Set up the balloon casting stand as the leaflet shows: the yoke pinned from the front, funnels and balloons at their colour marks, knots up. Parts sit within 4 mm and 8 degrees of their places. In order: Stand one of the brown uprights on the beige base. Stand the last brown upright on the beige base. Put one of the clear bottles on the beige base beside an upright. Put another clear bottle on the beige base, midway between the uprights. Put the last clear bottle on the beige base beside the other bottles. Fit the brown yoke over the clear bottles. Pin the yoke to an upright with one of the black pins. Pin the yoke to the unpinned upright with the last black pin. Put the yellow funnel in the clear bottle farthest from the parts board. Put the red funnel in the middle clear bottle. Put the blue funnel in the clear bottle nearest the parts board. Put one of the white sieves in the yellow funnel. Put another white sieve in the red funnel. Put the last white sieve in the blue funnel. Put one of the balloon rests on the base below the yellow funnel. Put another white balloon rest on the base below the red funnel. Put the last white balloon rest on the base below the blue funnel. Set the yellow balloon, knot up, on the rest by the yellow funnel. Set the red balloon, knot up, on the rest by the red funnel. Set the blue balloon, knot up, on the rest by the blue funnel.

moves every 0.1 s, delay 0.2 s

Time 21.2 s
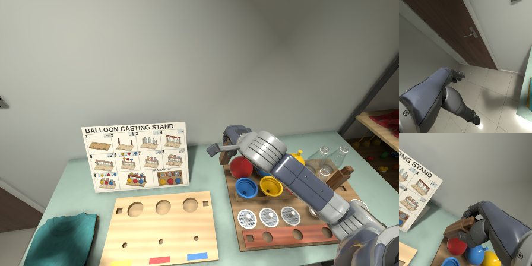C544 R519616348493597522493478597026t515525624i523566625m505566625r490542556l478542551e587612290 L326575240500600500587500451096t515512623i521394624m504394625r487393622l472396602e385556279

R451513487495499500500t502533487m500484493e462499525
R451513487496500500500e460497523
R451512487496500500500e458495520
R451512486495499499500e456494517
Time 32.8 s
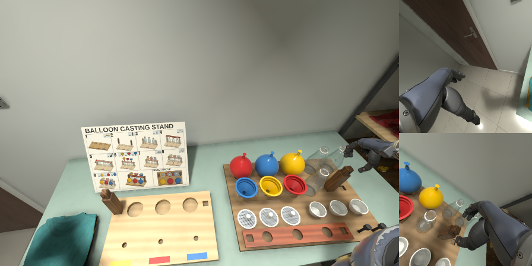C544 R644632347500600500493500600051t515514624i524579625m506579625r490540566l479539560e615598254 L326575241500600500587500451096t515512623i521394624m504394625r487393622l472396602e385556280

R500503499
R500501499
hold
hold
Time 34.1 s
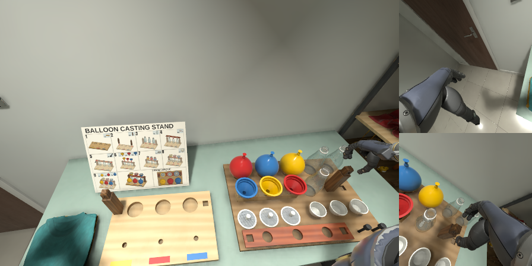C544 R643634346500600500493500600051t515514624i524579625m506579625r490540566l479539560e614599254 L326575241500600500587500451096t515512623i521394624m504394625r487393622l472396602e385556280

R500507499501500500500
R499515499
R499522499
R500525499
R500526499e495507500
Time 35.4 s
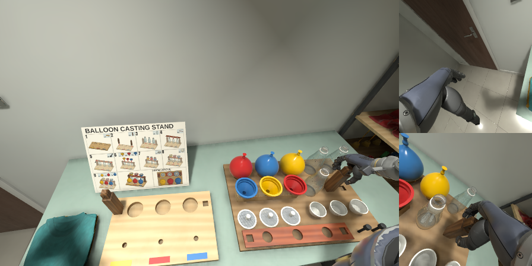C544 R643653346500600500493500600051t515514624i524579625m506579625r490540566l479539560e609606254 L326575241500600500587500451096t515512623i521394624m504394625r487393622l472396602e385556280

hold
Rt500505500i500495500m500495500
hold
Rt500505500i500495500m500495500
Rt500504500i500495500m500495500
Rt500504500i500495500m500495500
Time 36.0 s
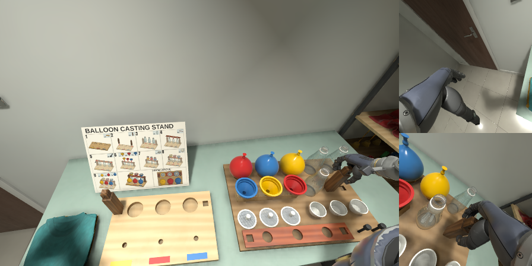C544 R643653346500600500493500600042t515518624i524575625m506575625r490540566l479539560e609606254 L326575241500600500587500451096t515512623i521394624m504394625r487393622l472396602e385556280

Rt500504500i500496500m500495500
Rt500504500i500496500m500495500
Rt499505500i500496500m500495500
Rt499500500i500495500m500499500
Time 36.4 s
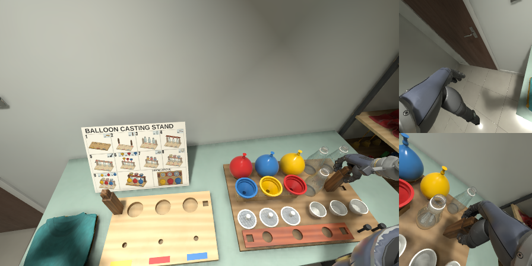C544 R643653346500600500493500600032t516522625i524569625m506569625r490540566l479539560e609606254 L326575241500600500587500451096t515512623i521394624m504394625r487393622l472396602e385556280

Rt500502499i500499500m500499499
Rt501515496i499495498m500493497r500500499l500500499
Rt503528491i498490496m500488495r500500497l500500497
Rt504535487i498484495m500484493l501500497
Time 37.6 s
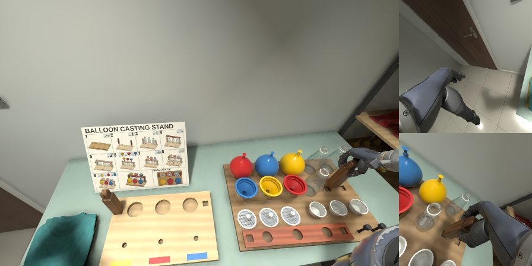C544 R643639347500600501493500600026t515526624i524567625m506567625r491540559l479540553e613601254 L326575240500600500587500451096t515512623i521394624m504394625r487393622l472396602e385556280

R484450515503500498500e509482509
R478454516504500497500e507484509
R472457516505500497500r500501499l500501499
R464464513506500497500
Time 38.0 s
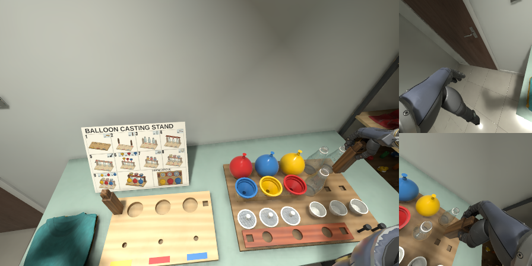C544 R637617353503600504493496600026t515526624i524567625m506567625r490541557l479541552e617593257 L326575241500600500587500451096t515512623i521394624m504394625r487393622l472396602e385556280

R456472508507499496500
R451481502507499497500r500502499e498507497
R448487497507500498500e496510495
R447493494507500499500e493514496
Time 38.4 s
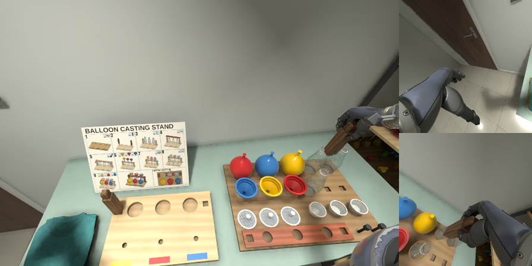C544 R621603359509599513492487599026t515526624i524567625m506567625r490542556l478542551e617593258 L326575240500600500587500451096t515512623i521394624m504394625r487393622l472396602e385556279

R446497492507499500500e492516497
R447500492505499501500e492515501
R447501492504499502500e492512506
R447502494503499503500e492509512
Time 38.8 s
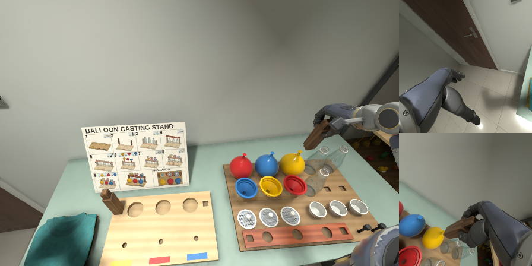C544 R597601357510597523491477597026t515526624i524567625m506567625r490543556l478542551e614599257 L326575240500600500587500451096t515512623i521394624m504394625r487393622l472396602e385556280

R447502495501499503500e493506519
R447505495499499504500e492504524
R449509493497500504500e490504525
R451513490495500504500e488505525
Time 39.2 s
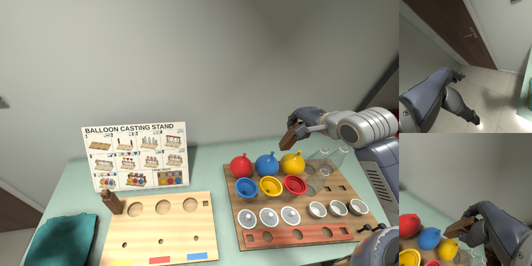C544 R573602355506596527491474596026t515526624i524567625m506567625r490543556l478542551e611602264 L326575241500600500587500451096t515512623i521394624m504394625r487393622l472396602e385556280

R452517487494499504500e487506524
R454519485493499503500e486506524
R455521484493499502500e484506524
R456523483492500501500e481506524
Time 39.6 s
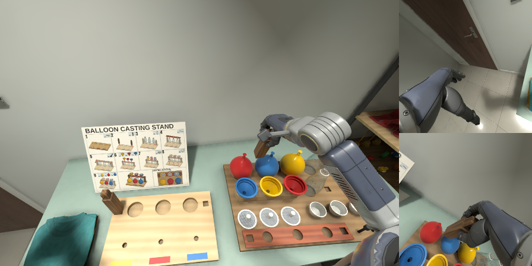C544 R551608350500598519492481598026t515526624i524567625m506567625r490543556l478542551e605605274 L326575240500600500587500451096t515512623i521394624m504394625r487393622l472396602e385556279

R457524481492500501500e479507524
R457525481493499500500e477508522
R458527481494499500500e475509519
R460528480495500499500e474510517
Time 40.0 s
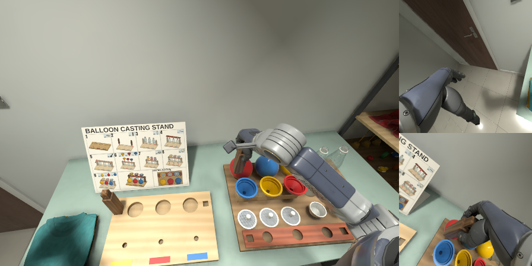C544 R532619343499600508492492599026t515526624i524567625m506567625r490543556l478542551e596608284 L326575240500600500587500451096t515512623i521394624m504394625r487393622l472396602e385556279

R461529480496500499500e473511513
R466528482e476511507
R473525485499500500500e482510502
R482521489e488508499
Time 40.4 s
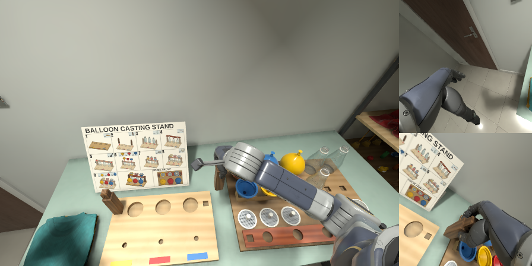C544 R514632334500600501491499600026t515526624i524567625m506567625r490543556l478542551e585613290 L326575240500600500587500451096t515512623i521394624m504394625r487393622l472396602e385556279

R490517494e494506497
R497514497
R500510498
R501506499
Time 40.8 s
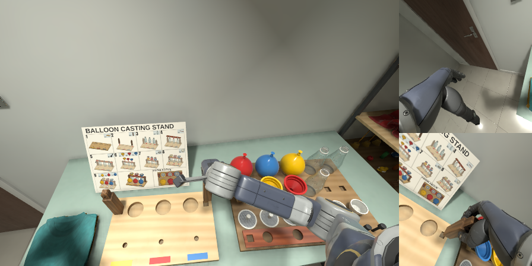C544 R506641331500600500492500600026t515526624i524567625m506567625r490543556l478542551e582616289 L326575240501600500587500451096t515512623i521394624m504394625r487393622l472396602e385556280

R501505499
R501503499
hold
hold
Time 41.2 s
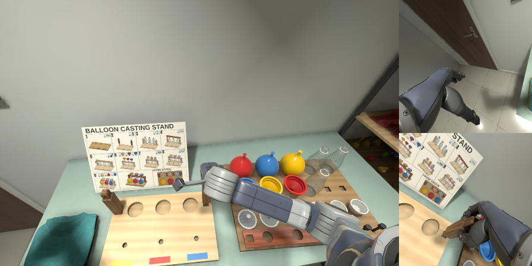C544 R506644331500600500492500600026t515526624i524567625m506567625r490543556l478542551e582617287 L326575240501600500587500451096t515512623i521394624m504394625r487393622l472396602e385556279

hold
Ri498483494m500484494
hold
hold
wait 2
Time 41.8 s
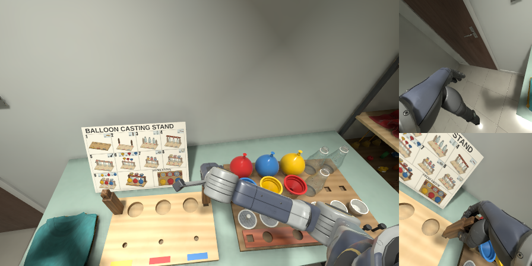C544 R506644331500600500492500600026t515526624i524566625m506567625r490543556l478542551e582617287 L326575240501600500587500451096t515512623i521394624m504394625r487393622l472396602e385556279

hold
R502499499
hold
R502500499
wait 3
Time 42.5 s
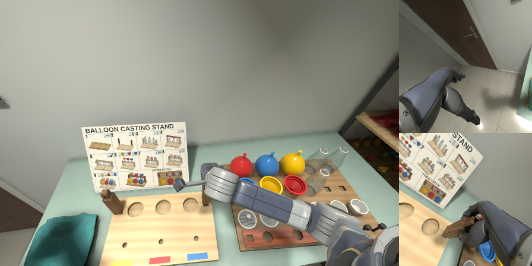C544 R506645331500600500492500600026t515526624i524566625m506567625r490543556l478542551e582617287 L326575240501600500587500451096t515512623i521394624m504394625r487393622l472396602e385556279

R501501499
R501504498
R501505497500500499500
R501504497
R500504498
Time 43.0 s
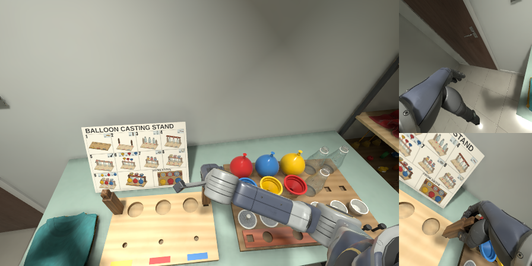C544 R506646330501600500492500600026t515526624i524566625m506567625r490543556l478542551e582617286 L326575240501600500587500451096t515512623i521394624m504394625r487393622l472396602e385556279

R501505499
R501505499
R501505499
R501505499
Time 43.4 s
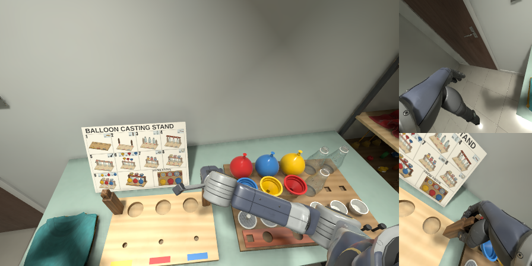C544 R506649330501600500492500600026t515526624i524566625m506566625r490543556l478542551e582618285 L326575240501600500587500451096t515512623i521394624m504394625r487393622l472396602e385556279

R501505499
R501505499
R501505499t504532488
R502503499
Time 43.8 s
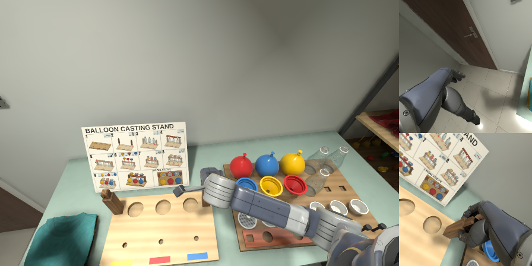C544 R506651330501600500491500600026t515525624i524566625m506566625r490543556l478542551e583619284 L326575240501600500587500451096t515512623i521394624m504394625r487393622l472396602e385556280

hold
R501500499
hold
Rt504529490i498485495m499486494
Rt501514497i499493498m500493498
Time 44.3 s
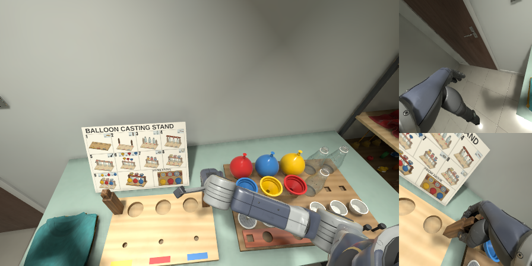C544 R506652330501600500492500600026t516525624i524566625m506566625r490543556l478542551e583619284 L326575240501600500587500451096t515512623i521394624m504394625r487393622l472396602e385556280

Rt500499500i500501500m500501500
Rt500498500i500502500m500502500
Rt500498500i500503500m500503500
Rt500497500i500504500m500504500
Rt500492500i500509500m500509500r500499502l500499502
Rt500494500i500507500r500498506l500498505
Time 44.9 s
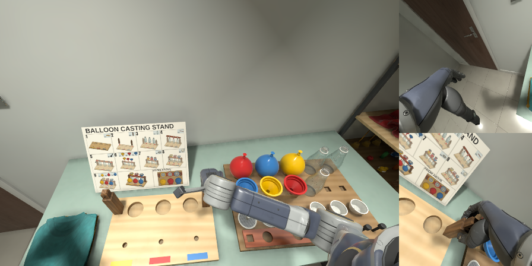C544 R506652330501600500492500600032t515522624i524569625m506569625r490543556l478542551e583619284 L326575240501600500587500451096t515512623i521394624m504394625r487393622l472396602e385556280

Rr500499504l500499504
Rm500501500r500497504
Rr500498504l500500502
hold
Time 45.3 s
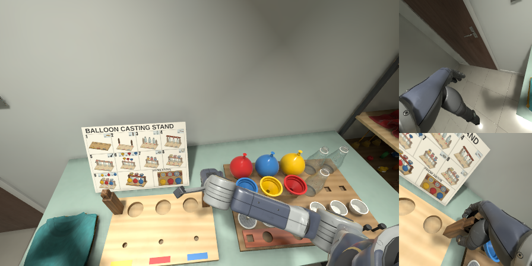C544 R506652330501600500492500600046t515516624i524577625m506577625r490542561l478540555e583619284 L326575240501600500587500451096t515512623i521394624m504394625r487393622l472396602e385556280

hold
R501493499r500500502l501500502
R501484499e498495510
R501476499r500501501
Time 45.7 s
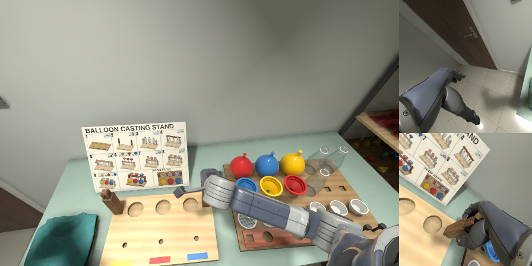C544 R506652330501600500492500600047t515516624i524577625m506577625r490540564l478540557e583619284 L326575240501600500587500451096t515512623i521394624m504394625r487393622l472396602e385556280

R501473499l500499501
R501472499
R501472499
R509477504500498499500
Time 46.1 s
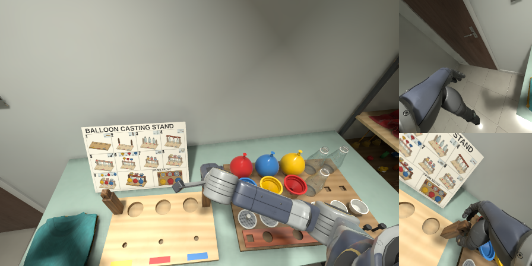C544 R506641330501600500492500600047t515516624i524577625m506577625r490540566l479539559e581616290 L326575240501600500587500451096t515512623i521394624m504394625r487393622l472396602e385556279

R519483510499496499500
R532487516496495499500e525487496
R541488520494493499500
R546488523492491499500
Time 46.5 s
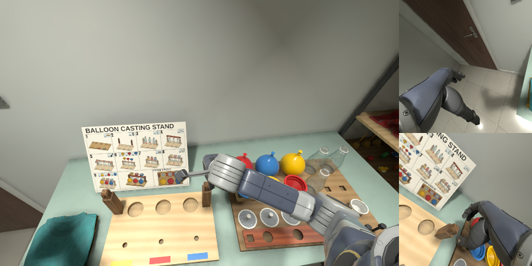C544 R512632333502600498488502599047t515516624i524577625m506577625r490540566l478539559e586612291 L326575240501600500587500451096t515512623i521394624m504394625r487393622l472396602e386556280

R547489523490490500500
R548490522490489502500
R549491520490489503500e522484491
R550492517492489505500e520486489
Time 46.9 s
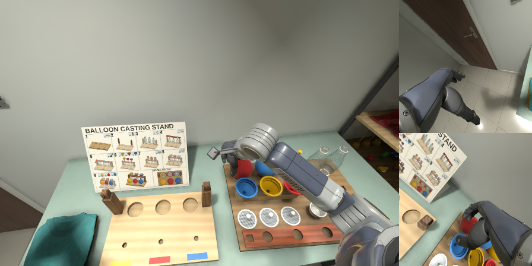C544 R531627342504599486474515595047t515516624i524577625m506577625r490540566l478539559e597606286 L326575240500600500587500451096t515512623i521394624m504394625r487393622l472396602e385556279

R552494513494489506500e517491486
R553497508497488506500e514496482
R553500504501488506500e512499479
R553502500505488506500e510503476
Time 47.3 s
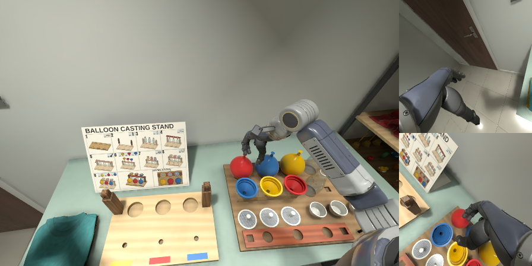C544 R553624349500597475457523587047t515516624i524577625m506577625r490540566l478539559e605602280 L326575240501600500587500451096t515512623i521394624m504394625r487393622l472396602e385556279

R554504496507488505500e508505474
R553505493509488503500e506505475
R552506493510488501500e505504477
R552507493510489499500e505501482
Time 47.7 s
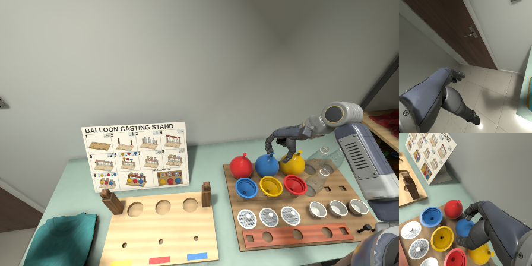C544 R576625349495598482440512579047t515516624i524577625m506577625r490540566l478539559e609603268 L326575240501600500587500451096t515512623i521394624m504394625r487393622l472396602e385556279

R552508493510489498500e505498486
R551508494508489498500
R550508494505490498500
R544507495503492498500
